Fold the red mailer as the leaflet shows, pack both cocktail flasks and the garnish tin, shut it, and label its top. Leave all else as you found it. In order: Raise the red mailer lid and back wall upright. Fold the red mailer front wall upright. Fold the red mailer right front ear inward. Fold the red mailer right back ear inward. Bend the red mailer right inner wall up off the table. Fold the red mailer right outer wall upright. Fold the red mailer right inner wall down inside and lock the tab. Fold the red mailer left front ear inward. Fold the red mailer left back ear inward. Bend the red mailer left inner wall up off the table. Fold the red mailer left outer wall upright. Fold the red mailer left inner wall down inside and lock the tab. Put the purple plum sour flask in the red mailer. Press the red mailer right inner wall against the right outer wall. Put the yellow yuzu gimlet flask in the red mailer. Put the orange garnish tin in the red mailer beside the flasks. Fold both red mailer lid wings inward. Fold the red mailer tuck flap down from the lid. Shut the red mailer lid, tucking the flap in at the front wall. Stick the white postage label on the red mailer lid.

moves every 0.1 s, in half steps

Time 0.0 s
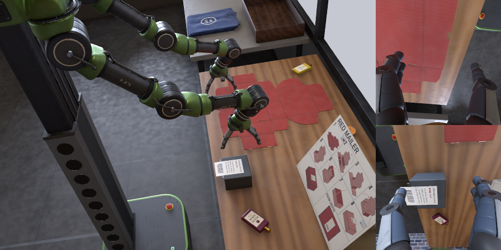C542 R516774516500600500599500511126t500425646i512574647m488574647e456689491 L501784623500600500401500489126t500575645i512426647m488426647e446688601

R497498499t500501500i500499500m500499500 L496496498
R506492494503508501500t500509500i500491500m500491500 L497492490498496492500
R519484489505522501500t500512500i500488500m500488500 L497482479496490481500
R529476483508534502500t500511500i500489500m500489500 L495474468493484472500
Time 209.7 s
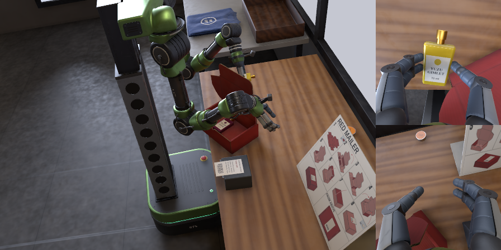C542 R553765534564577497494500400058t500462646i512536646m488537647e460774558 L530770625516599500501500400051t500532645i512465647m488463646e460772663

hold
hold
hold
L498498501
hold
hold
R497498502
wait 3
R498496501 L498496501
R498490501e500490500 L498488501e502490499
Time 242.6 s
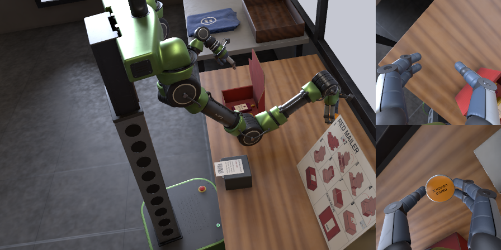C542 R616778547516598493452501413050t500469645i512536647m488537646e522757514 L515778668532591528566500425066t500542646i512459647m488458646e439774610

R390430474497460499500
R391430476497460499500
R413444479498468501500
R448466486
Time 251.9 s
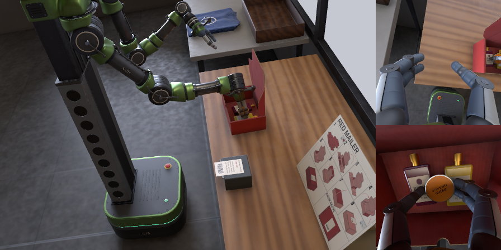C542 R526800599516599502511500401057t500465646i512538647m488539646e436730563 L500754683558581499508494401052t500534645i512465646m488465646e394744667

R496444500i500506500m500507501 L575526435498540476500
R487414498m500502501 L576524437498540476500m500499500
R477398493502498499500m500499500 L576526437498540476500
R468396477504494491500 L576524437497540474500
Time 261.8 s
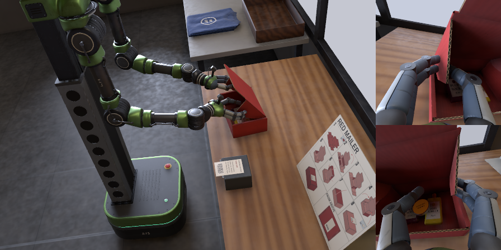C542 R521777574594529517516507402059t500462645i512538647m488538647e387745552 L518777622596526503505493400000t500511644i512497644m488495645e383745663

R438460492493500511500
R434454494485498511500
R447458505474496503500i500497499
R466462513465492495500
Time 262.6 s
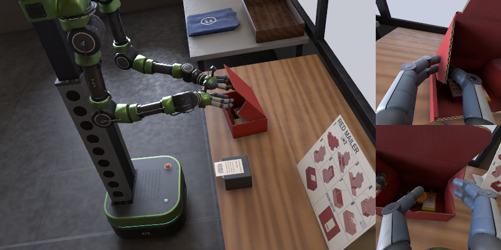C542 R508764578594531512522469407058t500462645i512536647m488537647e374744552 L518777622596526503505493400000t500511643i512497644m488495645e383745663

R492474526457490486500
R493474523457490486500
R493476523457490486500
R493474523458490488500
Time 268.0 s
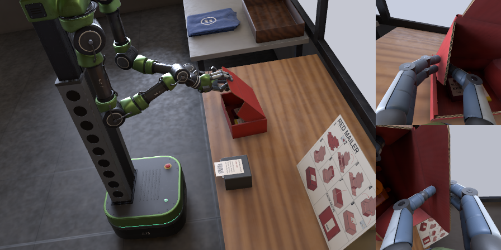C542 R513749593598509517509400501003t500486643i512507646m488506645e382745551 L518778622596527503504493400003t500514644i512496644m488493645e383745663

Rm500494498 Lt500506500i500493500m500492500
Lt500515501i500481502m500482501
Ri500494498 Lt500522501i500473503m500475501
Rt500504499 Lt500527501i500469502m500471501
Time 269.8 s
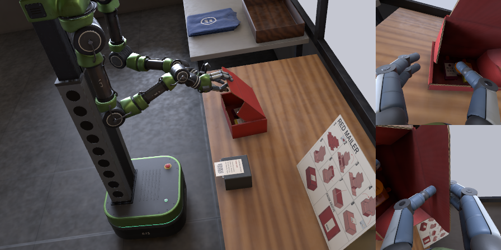C542 R513750593598509517509400501003t500487644i512506646m488506646e382745551 L505774618587549506512490401072t500545646i512456647m488456646e375744667

L454486536496492521500
L469494574496496514500
L487500596
L509502594498500508500
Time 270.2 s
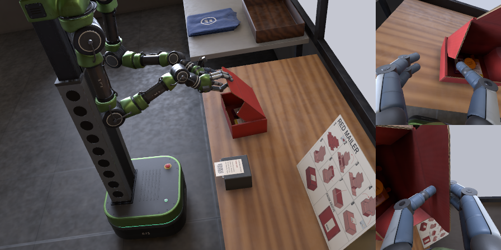C542 R512750593598509517509400501003t500487644i512506646m488506646e382745551 L500773631582556507515489402072t500545646i512456647m488456646e368743668

L550504573495502515500
L588504551491502524500
L609504536488504530500
L611504528488504535500
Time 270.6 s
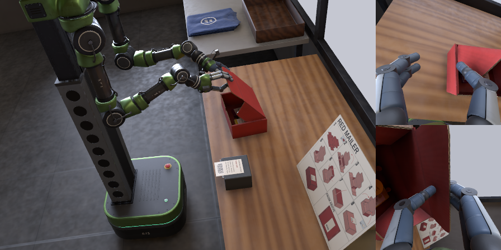C542 R513750593598509517509400501002t500487644i512506646m488506646e382745551 L515775640573568501515486402072t500545646i512456647m488456646e382745663

L603502521487506540500
L592498515485508541500
L585496511485508541500
L572496509488506535500
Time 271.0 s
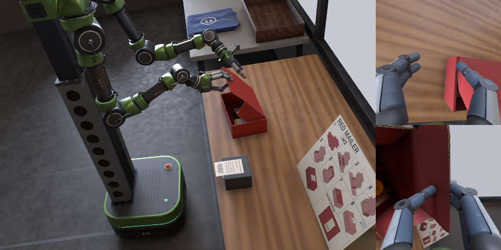C542 R513750593598509517509400501002t500487644i512506646m488506646e382745551 L531775643554584491515481403072t500545646i512456647m488456646e410742663

L547496505492504526500
L523496503
hold
L500498500
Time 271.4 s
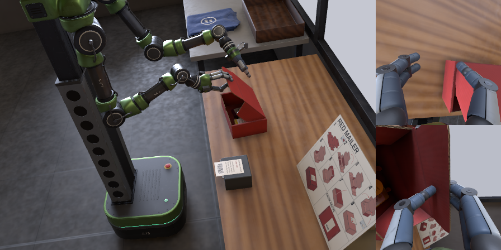C542 R513750593598509517509400501002t500487644i512506646m488506646e382745551 L536775643546588488515479403072t500545646i512456647m488456646e421738664

hold
hold
L504500486497506499500t500506500i500494500m500494500
R497502499 L507500473495510499500t500514500i500485500m500485500
L511498463493514500500t500522500i500478500m500479500
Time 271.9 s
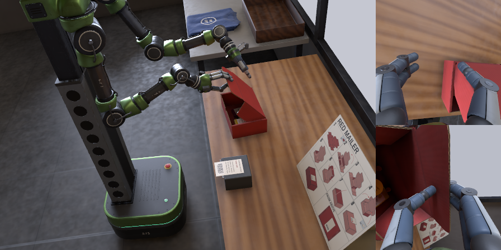C542 R513750593598509517509400501002t500487644i512506646m488506646e382745551 L537775641546587486512478403083t500551646i512451647m488451647e422737664

L513498462493514500500t500522500i500479500m500476500
L513500462493516500500t500514500i500486500
R498502501499502498500 L513500462492516498500t500509499i500490499
L512500461490514499500m500497500
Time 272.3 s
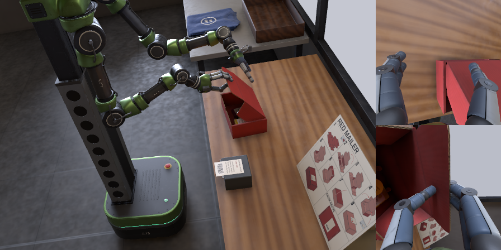C542 R512750593598509517509400501002t500487644i512506646m488506646e381745551 L539775634545586478503473404126t500572646i512429647m488427647e427735663

R497502499 L512498461490514499500
L511498463493514500500t500501500
L511500463493516500500
L511500463493516500500
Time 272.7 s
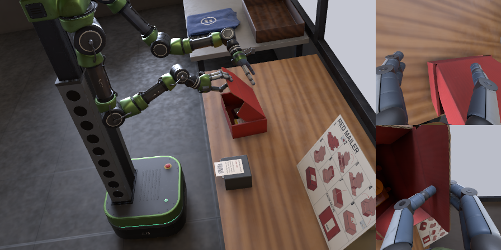C542 R512750593598508516508400502002t500487644i512506646m488506646e381745550 L542775627543585469494468405126t500575645i512426646m488426647e432732662

R497502499500502500500 L513500462492516498500
L513498462492514498500
L513498462493514500500
L511500463493514500500
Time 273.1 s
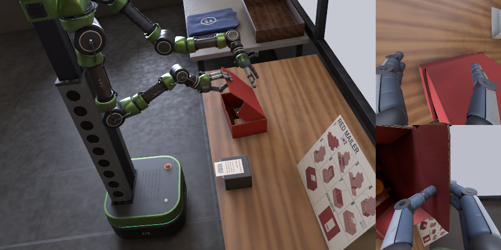C542 R512750593598509515509400501002t500487644i512506646m488506646e381745550 L544776620540583461485464408126t500575645i512426646m488426647e438729661

R497504499 L511500463493514500500
L509504464493514500500
L509504464493512500500
R498502501500502500500 L505510469495508499500
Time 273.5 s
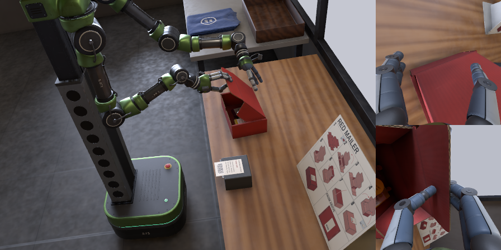C542 R512750593598509515508400501002t500487644i512506646m488506646e381745550 L546776613537581454477460411126t500575645i512426646m488426647e444724659

L502516471496506498500
L499520478
R497504499 L498520480
L494520482
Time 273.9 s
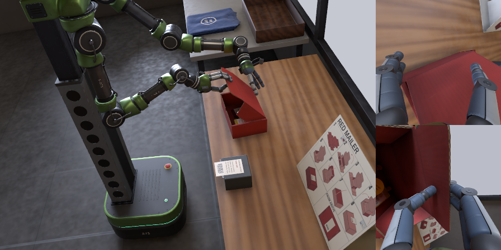C542 R512750593599509515509400501002t500487644i512506646m488506646e381745550 L547780609536580452475459412126t500575645i512426646m488426647e447721658

L493520483498500501500
R500504500500502500500 L491518489496500505500
R497504499 L491514493494498506500
R493508500 L492508498
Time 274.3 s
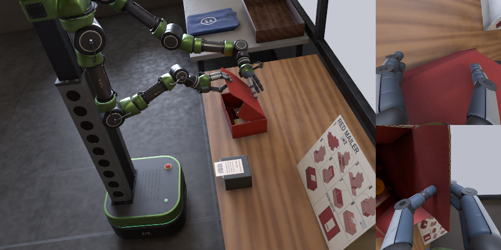C542 R512751593599509514508400501002t500488644i512506646m488506646e381745550 L545783606535580450476456413126t500575645i512426646m488426647e448720657

R487514498499500498500
R485518497501500497500
R485522497501500497500i500494498m500492497
R485522497501500497500 L497500499502502499500
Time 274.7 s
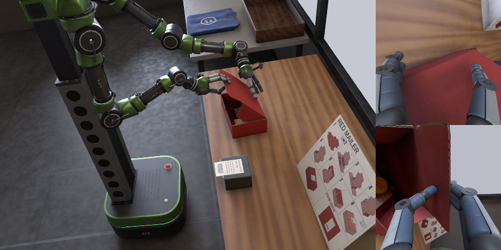C542 R510753593599508514507400501001t500488643i512506646m488506646e378744549 L545784606534579450477456414126t500575645i512426646m488426647e448721657

R487524498
R489524497501500497500
R492524498t500501500i500493497m500491496 L498498501499500498500
R492524498501500497500 L498498501
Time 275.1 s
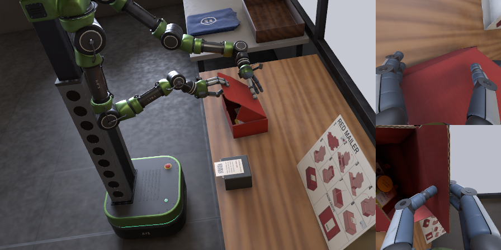C542 R508757593599506514506400501000t500489643i512506646m488506646e376744548 L545784606535579450476456413126t500575645i512426646m488426647e448720657

R493526500
R496526500499500498500
R498526501499500498500 L497500499502500499500
R501526502501500497500 Lm500501500
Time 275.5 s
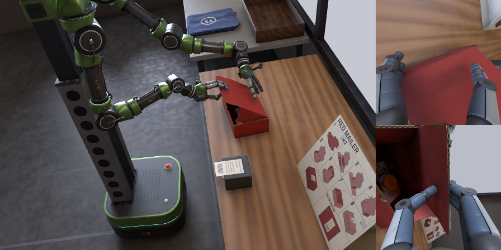C542 R506761592599505514505400501000t500489643i512506646m488506646e375744547 L545784606535579450475456414126t500575645i512426646m488425646e448720657

R503526501501500497500
R504524500501500497500 L496500500500500500500m500502500
R507522500
R510522501501500497500 L496500500500500500500m500502501
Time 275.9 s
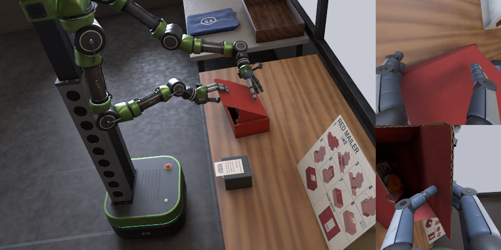C542 R507765593599503514503400500000t500489643i512506646m488506646e375744547 L545784606535579450474457414126t500575645i512426646m488426646e448721657

R510520501
R507514500
hold
L497500499
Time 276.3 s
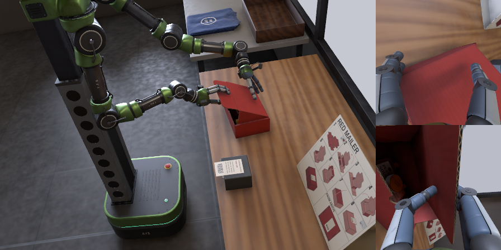C542 R508767593599502514502400500000t500489643i512506646m488506646e375744547 L545784606535579450474457414126t500575645i512426646m488425646e448721657

hold
hold
R504494500501498497500 L500500500499496503500m500503501
R507484500501494495500 L501498502499494503500m500503502
R514476501501494490500 L503498501499492505500
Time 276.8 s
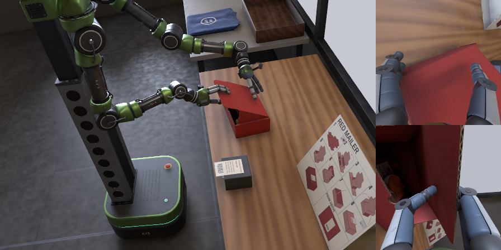C542 R509766593599501516501400500000t500489643i512505646m488505646e375744547 L545784606535579450475457413126t500575645i512426646m488425646e448720657

R518472503501496486500 L503498501499492505500m500503502
R521472504503500485500 L503498501499492505500
R524474505503500482500 L503498501499492505500m500504501
R526474505502500480500 L504498502499492505500
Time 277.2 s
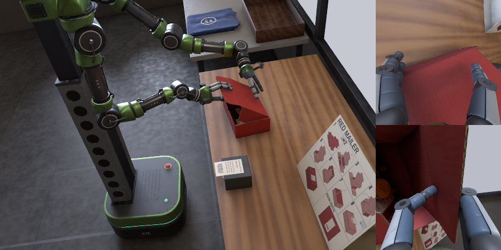C542 R512762593598492517492400499000t500488643i512505646m488505646e377744548 L546784607535580452480456413126t500575645i512426646m488426647e448720657

R526476505504500479500 L503498501499492505500
R526478505504500479500 L503498501500494504500
R524482505504500479500
R521486504504500479500 Lm500502501
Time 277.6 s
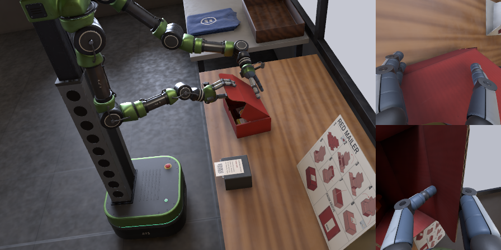C542 R516758594597481517481402497000t500488643i512505646m488505646e380745550 L547784607534581453484455412126t500575645i512426646m488427647e449720657

R516490504502500480500 L497498499
R511494503502500483500
R508496502503500485500
hold
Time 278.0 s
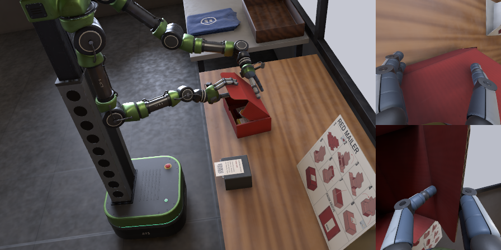C542 R519757594594471517472404495000t500488643i512505646m488505646e382745551 L547784607534581453484455412126t500575645i512426646m488426647e449720657

Lm500502500
hold
R501498502
Lm500501501
Rt500502499i500496498m500494497
R503506501499498498500t500501500i500499500m500498499 Lm500501501
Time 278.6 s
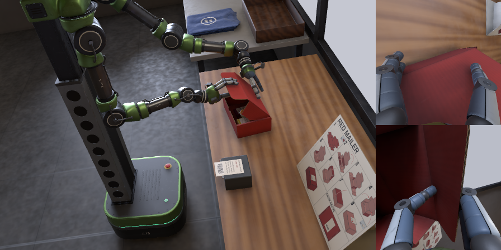C542 R519757594594470517470405495000t500488643i512505646m488505646e382745551 L547784607534581453484455412126t500575645i512426646m488426646e449720657

R504512500499496498500t500499500i500501500m500501500
R503514498t500497501i500502500m500502500
Rt500496500i500502499m500502499
R495504499501500502500t500495500i500502499m500502499 Lm500503501
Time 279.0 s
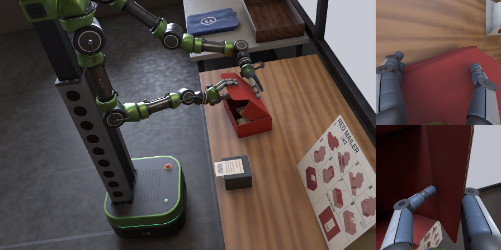C542 R519758594593469519470405495007t500486643i512510647m488510647e382745551 L547784607534581453484455412126t500575645i512426646m488425646e449720657

R486500496t500491501i500511499m500512499
R478494494500500504500t500493502i500513500m500513500
R474490495t500496502i500513500m500513500
R472486496499500503500i500509500 Lm500502501
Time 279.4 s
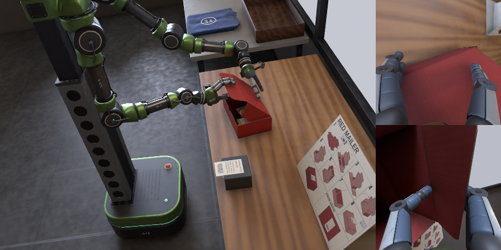C542 R516758594594472519472404494027t500478645i512522646m488522646e379745550 L547784607534581453484455412126t500575645i512426646m488427647e448720657

R474486495i500501500m500500501
Ri500497500
R492494498m500496500
Rt500499500 Lm500501501
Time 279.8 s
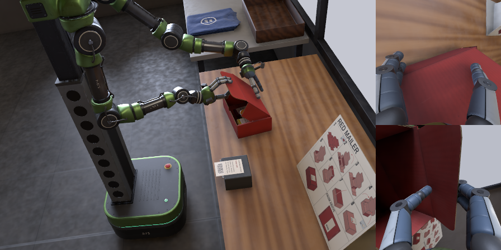C542 R513756593594473519473404495028t500478645i512523646m488523647e376744548 L547784607534581453484455412126t500575645i512426646m488427647e448720657

Ri500498501
Rm500499500
R497498499498500501500t500504500i500497500m500496500
R497492495497498511500t500505500i500495500
R495486491494496522500t500505500i500494500m500495500 Lm500500499
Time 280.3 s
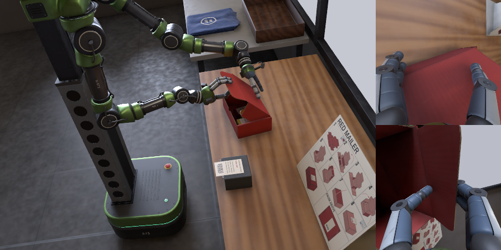C542 R513756593595475519475403495023t500480645i512520647m488520647e376744548 L547784607534581453485455412126t500575645i512426646m488427648e448720657

R490482492496496528500t500505500i500495500m500501500 L497498502501498497500
R486484496495496526500t500505500i500495500
R486488499496498521500t500505500i500494500 Lm500499499
R489490502496500516500t500505500 L497498502
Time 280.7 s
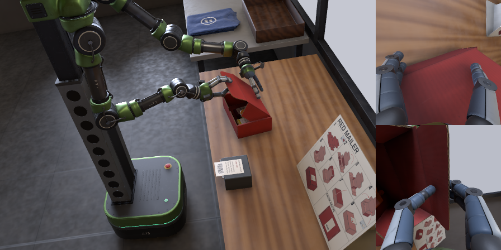C542 R511754591597491522491400498014t500486645i512514647m488520647e375744548 L547784607535581453485456412126t500575645i512426646m488427647e447721657

R493494500t500505500i500494500 L497500502501498497500m500498500
R496494500t500505500i500494500
R495496499501500497500t500501500i500497500
R493496500501500495500t500508496i500492496m500493498
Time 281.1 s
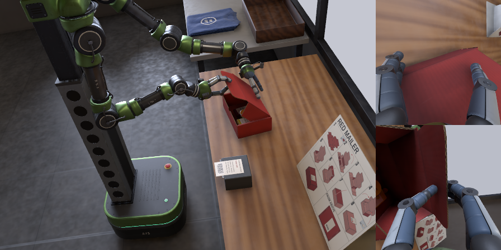C542 R511753592598495522495400499009t500489646i512510648m488520647e375744548 L547784607537581454485456411126t500575645i512426646m488425647e446722657

R494502497504500486500t500517490i500486492m500486495 L497498502501498497500
R495508499504500479500t500524485i500481489m500481492
R495514499505500474500t500521488i500480490m500486495
R495516499505500469500t500519490i500478489 Lm500501500
